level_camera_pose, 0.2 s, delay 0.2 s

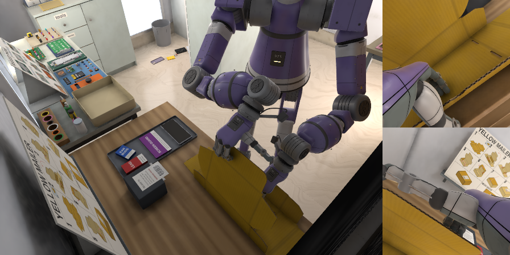R 62 636 486, -15 98 -11, -79 -19 -59, 7, tips 123 19 41, 20 41 116, 5 40 112, -10 40 108. L 192 864 501, 4 100 2, 83 -4 55, 54, tips 15 -6 124, 21 -73 125, 4 -77 125, -12 -71 122. Base. Camera 883, -6 71 70, 100 8 0
R515659372485598489421481441007t500500500i500500500m500500500r500500500 L548716375504600502583496555054t500500500i500500500m500500500r500500500 B500500500

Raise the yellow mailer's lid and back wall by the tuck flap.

R527663380489599493419487443006m500499495 L548717376505600503583495555055t500499501i500498500r500499500
